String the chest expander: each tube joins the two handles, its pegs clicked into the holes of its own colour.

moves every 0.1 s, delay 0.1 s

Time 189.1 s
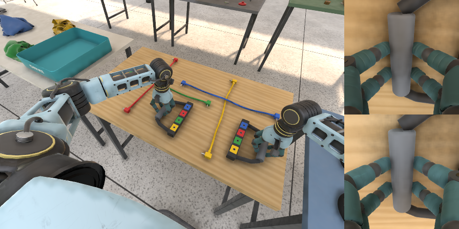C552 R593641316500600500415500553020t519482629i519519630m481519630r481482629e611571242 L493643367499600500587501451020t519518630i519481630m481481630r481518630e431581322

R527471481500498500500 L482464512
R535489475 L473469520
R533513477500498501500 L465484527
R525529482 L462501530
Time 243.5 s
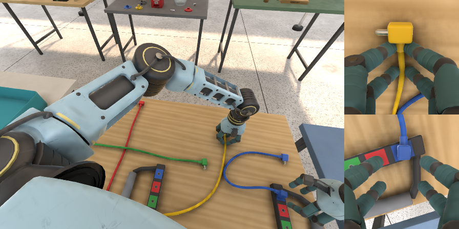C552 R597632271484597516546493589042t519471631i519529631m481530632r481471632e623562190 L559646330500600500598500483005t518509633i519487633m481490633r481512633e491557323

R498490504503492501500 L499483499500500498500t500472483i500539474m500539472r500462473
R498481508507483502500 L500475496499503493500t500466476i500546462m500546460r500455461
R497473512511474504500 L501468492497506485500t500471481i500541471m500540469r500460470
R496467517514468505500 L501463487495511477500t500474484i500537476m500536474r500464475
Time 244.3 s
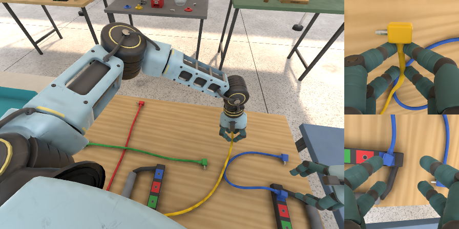C552 R596617280467591524500474597042t519471631i519529631m481530632r481471632e624560192 L562628323533594489588465468003t518508632i519488632m481491633r481510633e470550331

R494476535522467503500 L516476456486524471500t500459464i500552442m500551439r500449440
R493477535523467502500e503502524 L518479452485527474500
R494477534524469501500e502502525 L519480451484528477500
R494480529521473501500e501503523 L517482456486526482500
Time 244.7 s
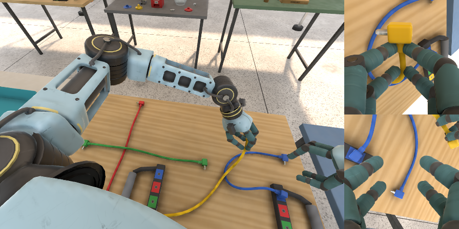C552 R594610290455584529470455584042t519471631i519529631m481530632r481471632e624561197 L567621310552579467565439456002t518507632i519489632m481491633r481510633e465557332

R495484523517479501500 L514485464488521487500
R496490514511487500500 L509491476493514492500
hold
L500498495t500462470i500550451m500549448r500451449
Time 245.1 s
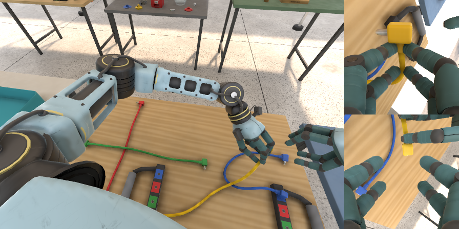C552 R593605298446578533451439563042t519471631i519529631m481530632r481471632e624562204 L572615297552564444542423451002t518507632i519489632m481491633r481510633e468567330

Lt500466475i500546460m500546458r500454459
L498499499499500499500t500471481i500541470m500541468r500459469
Lt500476486i500535478m500535476r500466477
Li500534479m500534477r500467478
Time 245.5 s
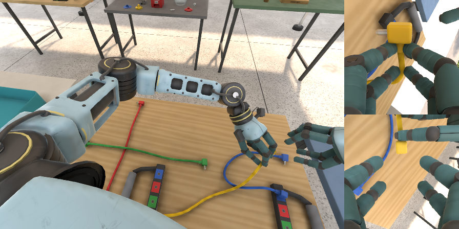C552 R592604299446577533450438561042t519471631i519529631m481530632r481471632e624562204 L573615296552563442540422451003t518508632i519489632m481491633r481510633e468568330

L499499500500500500500
hold
hold
R494506503499500498500t500505500i500495500m500494500r500506500
R488512505498499497500
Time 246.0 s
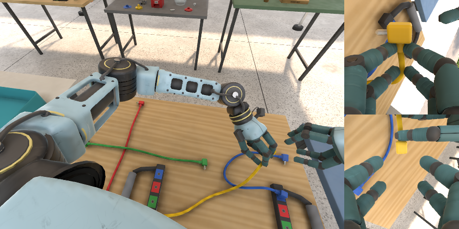C552 R592604299446577533450439561041t519472631i519529631m481529632r481472632e624562204 L573615296552562442540422452003t518508632i519488632m481491633r481511633e468568330

R483519508497499496500t500505500i500495500m500494500r500506500
R481522509497499496500t500505500i500494500m500494500r500506500
R482522509t500505500i500494500m500494500r500506500
R485519507t500505500i500494500m500494500r500506500
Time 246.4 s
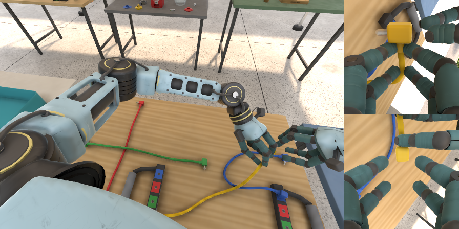C552 R588610302449580530447442562028t519478631i519523631m481522632r481479632e624564208 L573615296552562442540422452003t518508632i519488632m481491633r481511633e468568330

R490513504500500499500t500505500i500494500m500494500r500506500
R494507502t500505500i500494500m500494500r500506500
Rt500505500i500494500m500494500r500506500
Rt500505500i500494500m500494500r500506500
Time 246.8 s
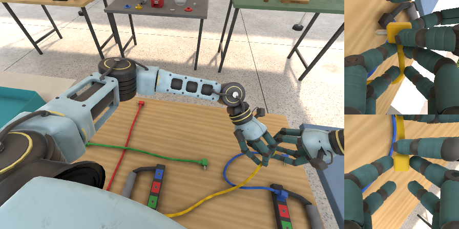C552 R585615303449581530446443562015t519484631i519516632m481514632r481486632e624566211 L573615296552562442540422452003t518508632i519488632m481491633r481511633e468568330

Rt499500500i500500499m500494500r500506500
Rt500500499i500500499m500494499r500506499
Rm500494499r500506499 Lt500472483i500539473m500539471r500461472
Rt500510496i500485494m500488494r500512494 Lt500476486i500534479m500534477r500466478
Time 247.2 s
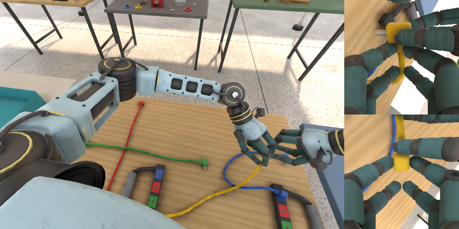C552 R585615303449581530446443562016t519484631i519516631m481508631r481492631e624566211 L573615296552562442540422452003t518508632i519488632m481491633r481511633e468568330

Rt500526487i500463478m500468477r500532477
Rt500537475i500450456m500456454r500544454
Rt500538471i500449447m500455447r500545447
Ri500449447m500455448
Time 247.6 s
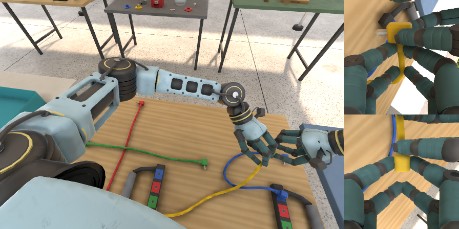C552 R585615303449581530446443562010t519488630i519514631m481504629r481496629e624566211 L573615296552562442540422452003t518508632i519488632m481491633r481511633e468568330

Rt500537472
Rt500536473
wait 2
Lt500480488i500530482m500530480r500470481
Lt500495496i500513493m500512492r500488492
Lt500514499i500491499m500489498r500510498
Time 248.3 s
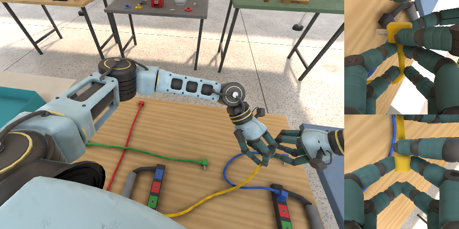C552 R585615303449581530446443562010t519488629i519514631m481504629r481496629e624566211 L573615296552562442540422452003t518508632i519488632m481491633r481511633e468568330

Lt500520500i500483500m500481499r500518499
Lt500521500i500480500m500479500r500520500
Lt500510500i500488500m500487500r500512500
Lt500502500i500496500m500495500r500504500
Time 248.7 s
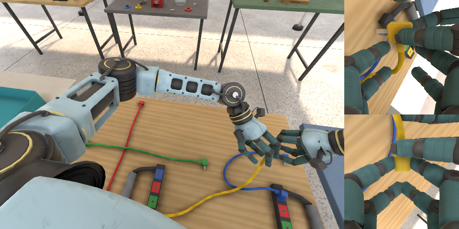C552 R585615303449581530446443562010t519488629i519514631m481504629r481496629e624566211 L573615296552562442540422452035t518527631i519476631m481476631r481525631e468568330

hold
L498499500m500501500
hold
L494494504
L489488511
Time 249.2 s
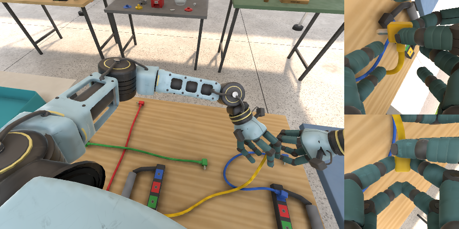C552 R585615303449581530446443562010t519488629i519514631m481504629r481496629e623566211 L572615297552562442540422452041t518529631i519471631m481471631r481529631e468568330

R499500497499502500500 L482481517500500501500
R500501492497505500500 L477477522500499502500
R503503482492512500500t499536474i500449446 L471479526501495507500e477478506
R507506470486520500500 L465485528502490514500
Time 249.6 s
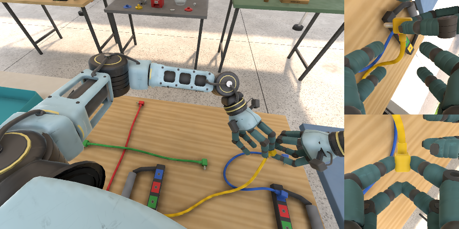C552 R585615302450581530448444565010t519488629i519514631m481504629r481496629e624566210 L567609302552563442541423452041t518529631i519471631m481471631r481529631e463566331

R510508461482527500500 L458492530503484522500
R511509456480531500500 L454497531503480528500
R511509454480533500500 L452500532504477530500
R511509453480535499500 L451501532505475530500
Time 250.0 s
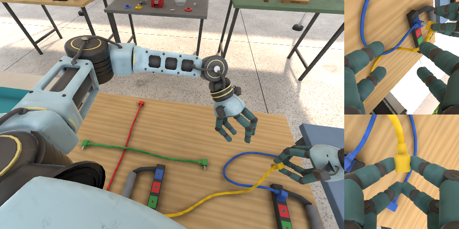C552 R589618290459587528471459586010t518488629i519514631m481504629r481496629e624563201 L554607312544576453566436459041t518529631i519471631m481471631r481529631e455556333

R512510453481535499500 L451502532507473529500
R512510453482536498500 L451502533508472528500
R511510453483536498500 L451502533509471527500
R511510454485536498500 L451503533511470526500e487476495
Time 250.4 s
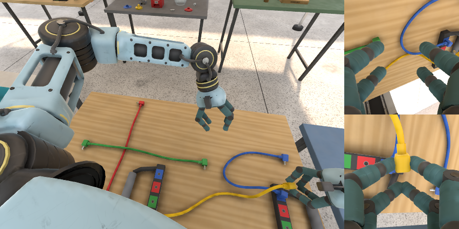C552 R594622273472593523513480597010t518488629i519514631m481504629r481496629e622559186 L536608325527592472593467483041t518529631i519471631m481471631r481529631e446546332

R510509459487532498500 L451503532512469524500e487477494
R507507469490525498500 L451503532514469522500
R504504480493516499500 L455502529514471520500
R502502490 L462502525512476516500
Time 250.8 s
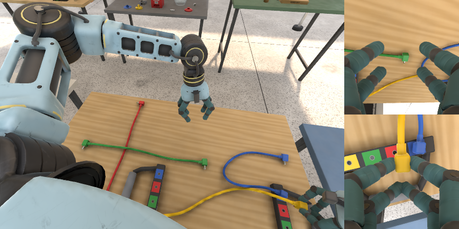C552 R597625262480596519541491591010t518488629i519514631m481504629r481496629e620557179 L522609335512599489599489510041t518529631i519471631m481471631r481529631e442540331

L473501518509483512500
L485501510505490507500
L493500504
R499499499t501536475i500449445
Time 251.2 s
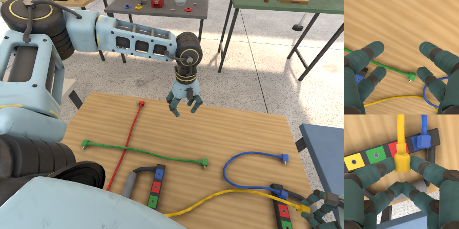C552 R597625261481597518545493589010t518488629i519514631m481504629r481496629e619556177 L514609341501600499596500528041t518529631i519471631m481471631r481529631e440537329

hold
hold
B499501500
B492506500
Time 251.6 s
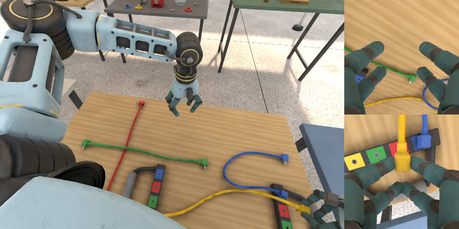C552 R597625261481597518545493589010t518488629i519514631m481504629r481496629e619556177 L514609341500600500596500529041t518529631i519471631m481471631r481529631e440537330

B480514500
B468522500
B459529501
B453534501
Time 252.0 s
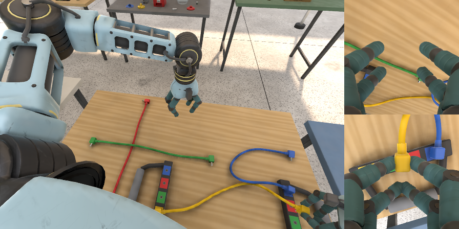C552 R596625260480596517545493589010t519488629i519514631m481504629r481496629e620556177 L512609340499600500596501529041t518529631i519471631m481471631r481529631e440537330

B451535500
B453534500
B459530500
B467523501
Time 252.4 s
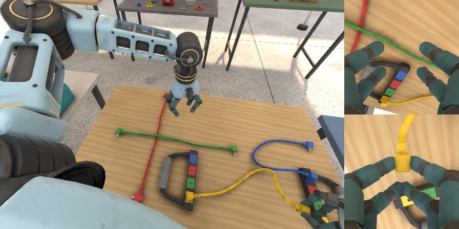C552 R598625261481597518545493589010t519488629i519514631m481504629r481496629e620556177 L514609341500600500596500529041t518529631i519471631m481471631r481529631e441537330

B478515500
B490507500
hold
hold
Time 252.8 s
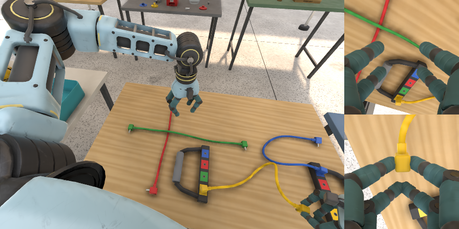C552 R598625261481597518545493589010t519488629i519514631m481504629r481496629e621556178 L514609341500600500596500529041t518529631i519471631m481471631r481529631e441537330

Ri500449444
hold
hold
hold
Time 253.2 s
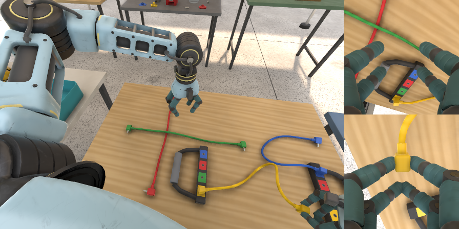C552 R597625261480596518545493589010t519488629i519514631m481504629r481496629e619556177 L514609341500600500596500529041t518529631i519471631m481471631r481529631e440537329

hold
hold
hold
hold
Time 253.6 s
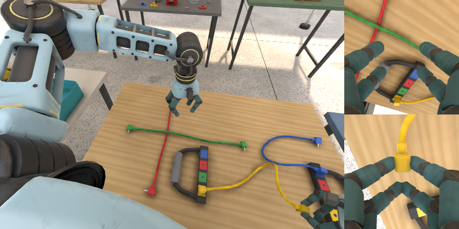C552 R597625261480596517545493589010t519488629i519514631m481504629r481496629e619556177 L514609341500600500596500529041t518529631i519471631m481471631r481529631e440537329

hold
R501499499
R510500497
R523500495499501500500
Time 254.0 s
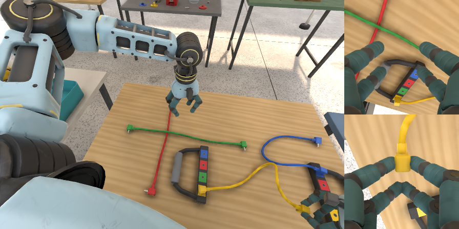C552 R598625261480596518544493589010t519488629i519514631m481504629r481496629e619556177 L514609341500600500596500529041t518529631i519471631m481471631r481529631e440537330

R541500491498501500500
R556500488498502499500
R565501486497502499500
R567501486497502499500
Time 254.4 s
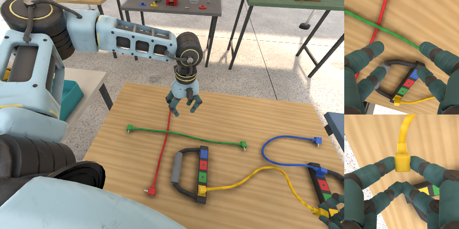C552 R611625258481597516546494589010t519488629i519514631m481504629r481496629e618555175 L514609341500600500596500529041t518529631i519471631m481471631r481529631e440537330

R559500488498502499500
R546500491498501499500
R528499494499501499500t500535476i500449443
hold
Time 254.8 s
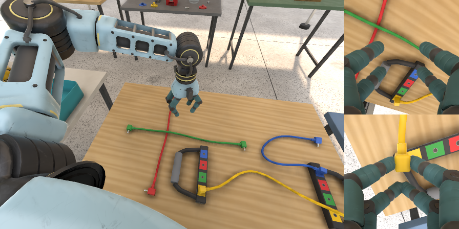C552 R630626254481597514547497588010t519488629i519514631m481504629r481496629e618555175 L514609341500600500596500529041t518529631i519471631m481471631r481529631e440537330

hold
R500499499
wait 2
R499505504500500499500
R499511509
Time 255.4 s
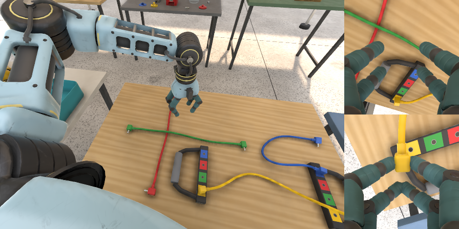C552 R632625254482597514548497588010t518488629i519514631m481504629r481496629e618555175 L514609341500600500596500529041t518529631i519471631m481471631r481529631e440537330

R499518513500500498500
R499521515
R499520511500500498500
R499517506
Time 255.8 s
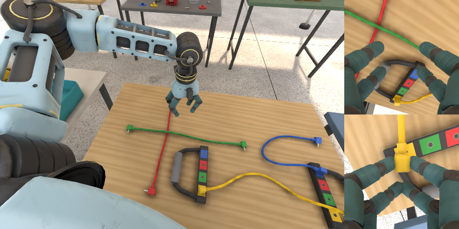C552 R632630257483598513548496588010t518488629i519514631m481504629r481496629e620557179 L514609341500600500596500529041t518529631i519471631m481471631r481529631e440537330

R499514501
R499512500
R499512500
R499513500
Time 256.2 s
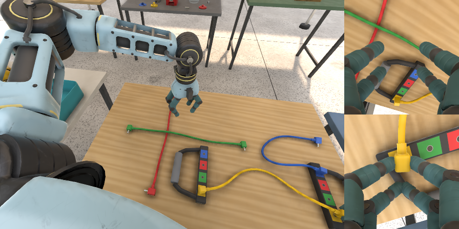C552 R632636259484598513548496588010t518488629i519514631m481504629r481496629e621559181 L514609341500600500596500529041t518529631i519471631m481471631r481529631e440537330

R499516499
R499517500
R499516499
R500513500t500537472i500449448
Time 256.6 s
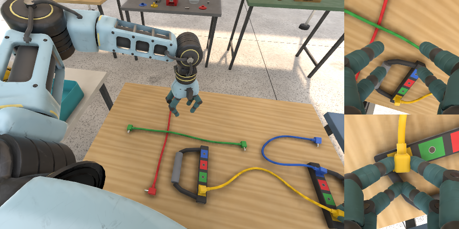C552 R633639259484598514548495588010t518488629i519514630m481504629r481496629e622560182 L514609341500600500596500529041t518529631i519471631m481471631r481529631e441537330

R500506499
R499501500
R499496500
R499492500
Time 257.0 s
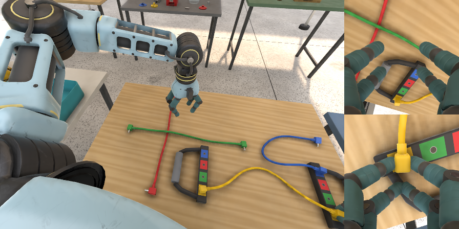C552 R633639259483598514548495588010t518488629i519514630m481504629r481496629e622560183 L514610341500600500596500529041t518529631i519471631m481471631r481529631e441538330

R499492499
hold
hold
hold
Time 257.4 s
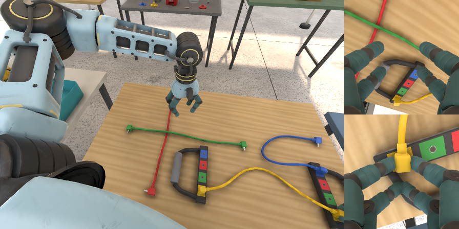C552 R632637259484598513548496588010t518488629i519515631m481504629r481496629e621559181 L514609341500600500596500529041t518529631i519471631m481471631r481529631e439537329

hold
hold
R499502500t500521489i500466480m500471479r500529479 L488501500500494500500
R499504500t500501500i500501500m500499500r500499500 L475502501500487500500
R499505500t500498500i500502500m500502500r500498500 L456504504500477500500
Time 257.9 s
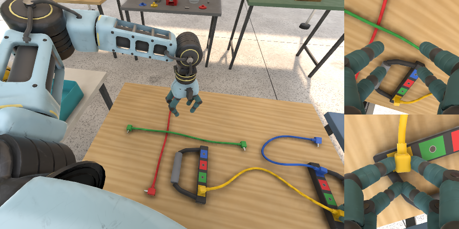C552 R632637259484598513548496588011t518488629i519515631m481505629r481496630e621559181 L513609341500600500595500530041t518529631i519471631m481471631r481529631e439537329

Rt500496500i500503500m500504500r500496500 L441505505500470500500
R499497499t500493500i500505499m500511500r500489500 L432507506500465500500
R500492498t500491501i500505499m500512500r500489500 L429507505500463500500
R502483497t500496501i500502500m500510501r500490501 L428507505500462500500
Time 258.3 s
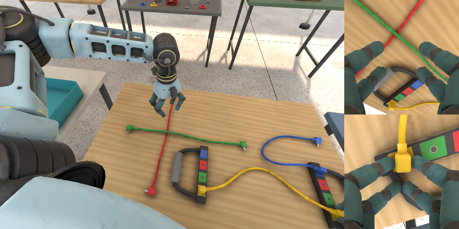C552 R632639259484598513548496588020t518483629i519519631m481510630r481490630e621560182 L497611343500600500582500557041t518529631i519471631m481471631r481529631e424541324

R503478496t500500501 L428507505500461501500
R503480497m500503501 L428507505500461501500
R501486497i500499500 L430507505500462501500
Rr500499500 L439506504500468501500
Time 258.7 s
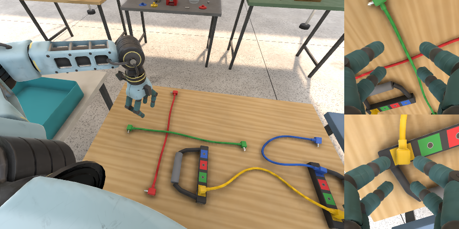C552 R633632258484598514548496588025t518480631i519521631m481520631r481480631e621558180 L471613345501600500546499589041t518529631i519471631m481471631r481529631e401553308

R500497499 L452505504500475501500
Rt500499500 L470503502500484501500
L485502501
L494500500
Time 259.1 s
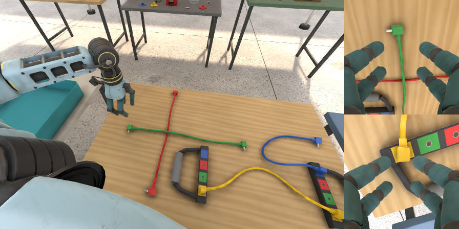C552 R634631258484598513548496588025t518480631i519521631m481520631r481480631e621558180 L458615346501600500522499598041t518529631i519471631m481471631r481529631e396558300

hold
hold
R499499499
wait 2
L501500500
hold
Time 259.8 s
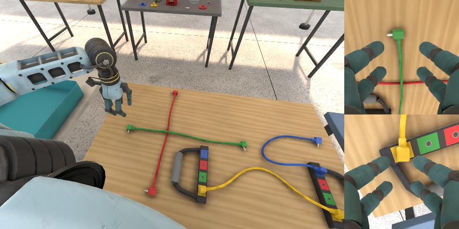C552 R634631258484598513548496588026t518479631i519521631m481520631r481480631e621558180 L456615346500600500519499598041t518529631i519471631m481471631r481529631e396558299

hold
hold
hold
L500500499500506500500
L501501498500513500500
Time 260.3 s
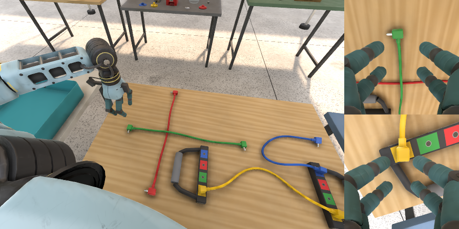C552 R634631258484598513548496588026t518479631i519521631m481520631r481480631e621558180 L456615347500600500520500598041t518529631i519471631m481471631r481529631e396558299

L502503498500524500500
L503505498500532500500
L503506498500537500500
L503506498500539500500
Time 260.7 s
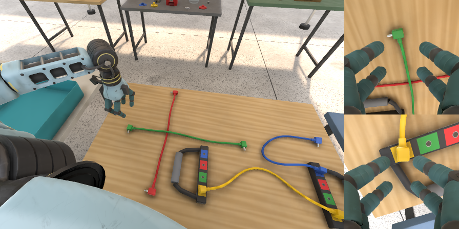C552 R634631258484598513548496588026t518479631i519521631m481520631r481480631e621558180 L457616346500600500540500592041t518529631i519471631m481471631r481529631e396558300

L503505497500539500500
L503505497500540500500
L503505497500540500500
L504506498500540500500
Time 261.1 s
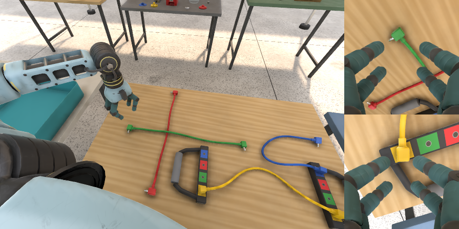C552 R634631258484598513548496588026t518479631i519521631m481520631r481480631e621558180 L458618346500600500576500566041t518529631i519471631m481471631r481529631e397557301

L504506498500540500500
L504506498500540500500
L503506497500539500500
L503505497500539500500
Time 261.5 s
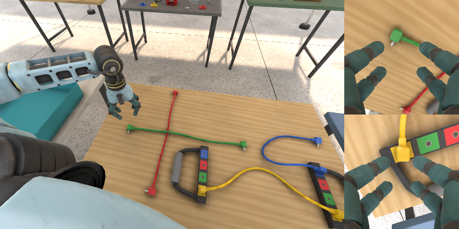C552 R634631258484598513548496588026t518479631i519521631m481520631r481480631e621558180 L460620345500600500597500526041t518529631i519471631m481471631r481529631e397556302

L503506497500540500500
L503505498501540500500
L503506498501540499500
L503506498500540499500
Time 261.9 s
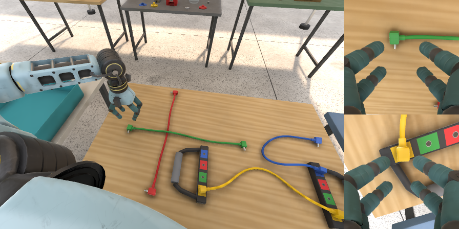C552 R634631258484598513548496588026t518479631i519521631m481520631r481480631e621558180 L461622345500600500597500475041t518529631i519471631m481471631r481529631e398556303

L504506498500540500500
L503506498500539500500
L503505497500539500500
L503505497500540500500
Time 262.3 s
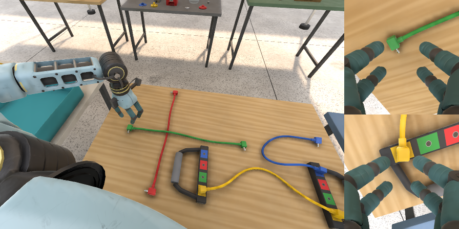C552 R634631258484598513548496588026t518479631i519521631m481520631r481480631e621558180 L462625344500600500577500436041t518529631i519471631m481471631r481529631e399556304

L504505497500540500500
L504506498500540500500
L504506498500540500500
L503506498500540500500
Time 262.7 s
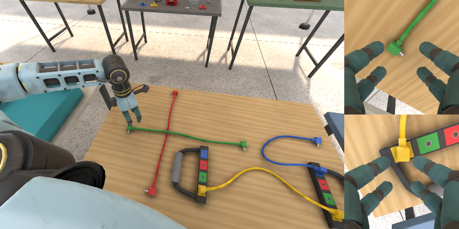C552 R634631258484598513548496588026t518479631i519521631m481520631r481480631e621558180 L464626344500600500541500409041t518529631i519471631m481471631r481529631e400556305

L503506498500539500500
L503509498500536500500
L502517498500528500500
L501525498500519500500
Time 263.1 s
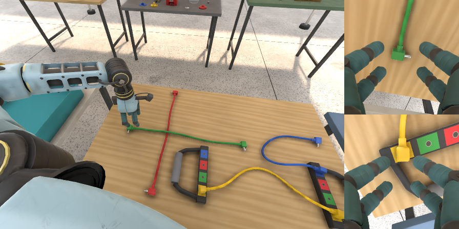C552 R634631258484598513548496588026t518479631i519521631m481520631r481480631e621558180 L465628343500600500503500400041t518529631i519471631m481471631r481529631e400556306

L500528498
L500525499500505499500
L500516499
hold
